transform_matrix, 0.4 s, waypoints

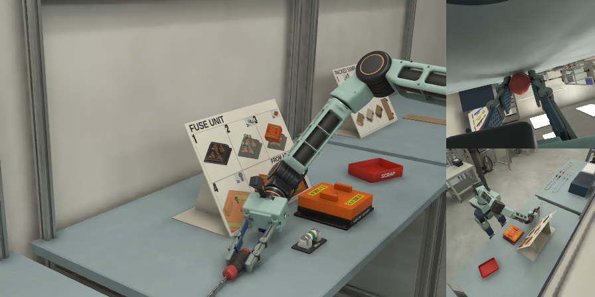R 479 346 22, -17 90 -39, -98 -19 -1, 33. Base. Camera -148 1289 610, 56 -78 -29, -81 -59 2
matrix: 0.084 -0.982 -0.171 0.479 -0.385 -0.191 0.903 0.346 -0.919 -0.010 -0.393 0.022; gripper: 0.033
base: 0.000 0.000 0.000

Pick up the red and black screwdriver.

matrix: 0.080 -0.985 -0.153 0.479 -0.410 -0.172 0.896 0.338 -0.909 -0.009 -0.418 0.065; gripper: 0.000
